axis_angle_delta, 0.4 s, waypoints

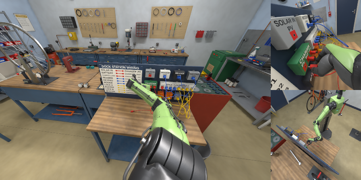R 359 -739 217, 22 -69 -69, -96 -29 -1, 3, tips 16 34 124, 16 58 125, 7 45 63, -10 43 55. Base. Head -60 36. Camera 94 -76 702, 41 -70 -58, -86 -50 0

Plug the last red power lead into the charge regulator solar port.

position: 0.2 -0.4 -0.1; rotation: 0.86 -0.17 -0.48 1.2; gripper: 0.0; thumb: 0.1 1.1 -0.3; index: 0.1 -1.3 -0.4; middle: 0.0 0.0 -0.1; ring: 0.0 0.0 0.0
base: 0.0 0.0 0.0
